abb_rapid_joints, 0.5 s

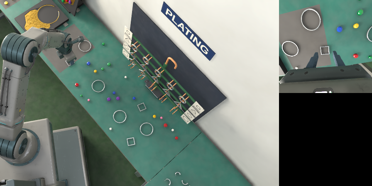R joints 28 42 -3 107 3 29 33, 487 -257 52, 1 -2 -100, -92 -39 0, 50. Torso joints 502. Base. Camera -181 -359 1485, 28 -15 -95, -21 -97 9
MoveAbsJ [28.3,42.4,-3.2,107.2,3.3,29.4,33.5], vmax, fine, tool0;
g_MoveTo 49.6;
Set_torso [502.3];
Set_base [0.0,0.0,0.0];

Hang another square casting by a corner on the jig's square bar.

MoveAbsJ [28.6,43.3,-2.8,106.3,3.5,30.3,33.1], vmax, fine, tool0;
Set_base [-0.1,0.0,0.0];
